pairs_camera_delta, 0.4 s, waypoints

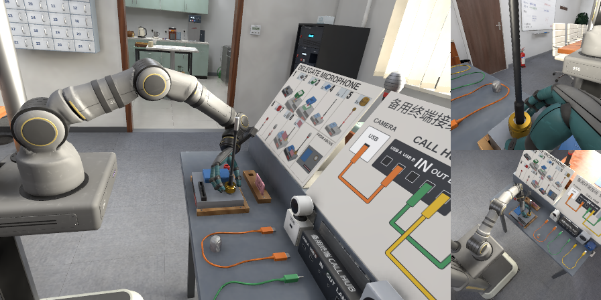R 13 100 760, 32 92 -23, -84 16 -51, 44, tips 12 12 105, 19 68 106, 5 68 105. Base. Camera 1266, 8 -90 -42

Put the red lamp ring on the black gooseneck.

position x=-6 y=-18 z=+5 rotation rx=-0.1 ry=+0.0 rz=+0.0 grip=-1 thumb thumb_x=+0 thumb_y=+0 thumb_z=+0 index index_x=+1 index_y=-1 index_z=+0 middle middle_x=+0 middle_y=-1 middle_z=+0 | base forward=+0 left=+0 turn_left=+0.0
